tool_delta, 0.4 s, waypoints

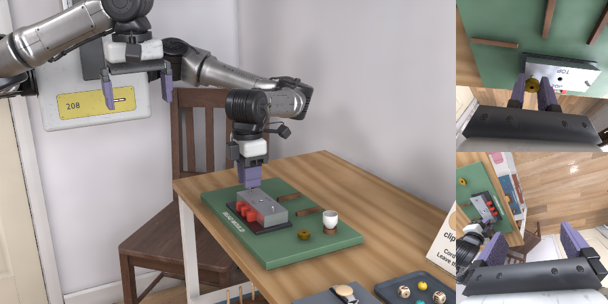R -172 203 894, 0 100 0, -93 0 -36, 94. L 29 441 1059, 1 100 0, 34 0 -94, 24. Camera 527, -2 33 94, 100 5 0

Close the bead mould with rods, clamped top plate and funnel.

R500500500 L500499503500500500489
